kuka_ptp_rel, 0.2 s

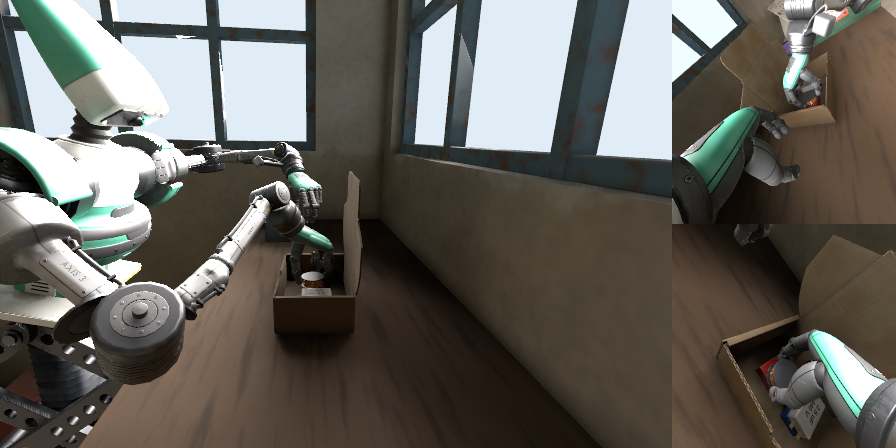R joints 69 28 -58 112 41 -85 39, 516 10 46, -1 0 -100, 88 48 -1, 40, tips 14 16 124, 24 70 125, 6 74 126, -10 41 56, -22 41 51. L joints 111 78 -91 114 -62 53 147, 496 204 137, 8 -16 -98, -47 87 -18, 52, tips 15 -13 125, 24 -80 125, 6 -80 126, -10 -40 66, -22 -39 60. Torso joints 161. Base. Camera 509 -704 360, 8 96 -25, 100 -8 2

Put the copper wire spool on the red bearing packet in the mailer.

R: GRIP(59.0)
R: SET_thumb({thumb_x 0.0, thumb_y -11.2, thumb_z 0.0})
R: SET_index({index_x 0.1, index_y 15.5, index_z 0.1})
R: SET_middle({middle_x 0.0, middle_y 13.0, middle_z 0.2})
R: SET_ring({ring_x 0.2, ring_y -0.6, ring_z 4.1})
R: SET_little({little_x -0.4, little_y -1.0, little_z 4.0})
L: GRIP(52.3)
